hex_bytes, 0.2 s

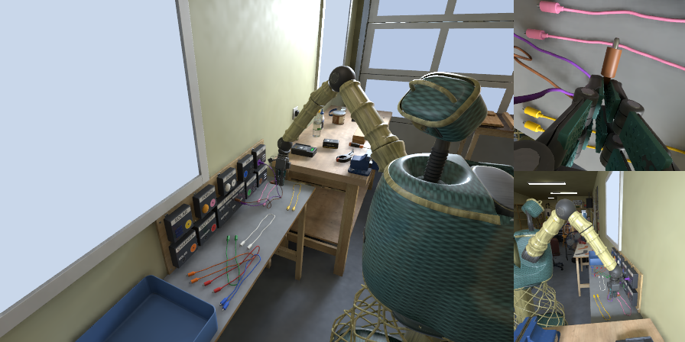R 113 860 1431, -14 96 -26, 39 30 87, 5. Base. Camera 942, -1 48 88, 100 2 0

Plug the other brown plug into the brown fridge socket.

96880585882F83C8FBFFF800800800
